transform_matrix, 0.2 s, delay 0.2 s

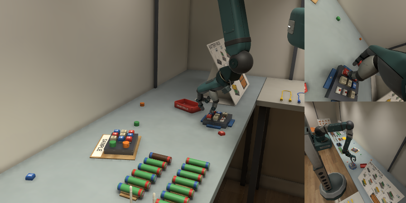R 392 -193 59, -1 -25 -97, 97 -23 6, 12, tips 15 28 124, 15 66 126, 6 44 74. Base. Camera 163 833 426, 39 -87 -31, -91 -41 1
matrix: 0.239 0.971 -0.005 0.392 0.940 -0.233 -0.251 -0.193 -0.245 0.055 -0.968 0.059; gripper: 0.012; thumb: 0.015 0.028 0.124; index: 0.015 0.066 0.126; middle: 0.006 0.044 0.074
base: 0.000 0.000 0.000

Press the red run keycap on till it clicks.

matrix: 0.371 0.924 0.095 0.396 0.912 -0.343 -0.223 -0.196 -0.174 0.169 -0.970 0.057
